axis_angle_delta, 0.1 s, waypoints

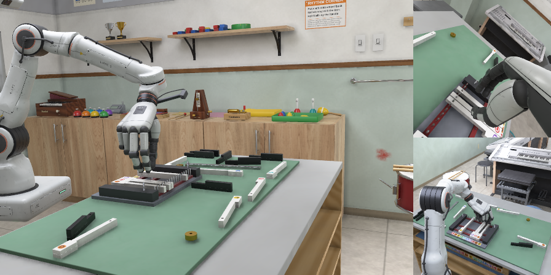R 595 -79 106, 3 -4 -100, -8 -100 4, 36, tips 21 38 177, 34 95 178, 9 95 178, -14 57 94, -30 56 85. Base. Camera 999 -1211 387, -19 97 -17, 98 18 -4

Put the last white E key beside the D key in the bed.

position: 4.4 -2.3 0.0; rotation: 0.00 0.00 1.00 14.5; gripper: 3.6; thumb: 0.0 0.0 0.0; index: 0.0 0.0 0.0; middle: 0.0 0.0 0.0; ring: 0.0 0.0 -0.1; little: 0.0 0.0 0.0
base: 0.0 0.0 0.0
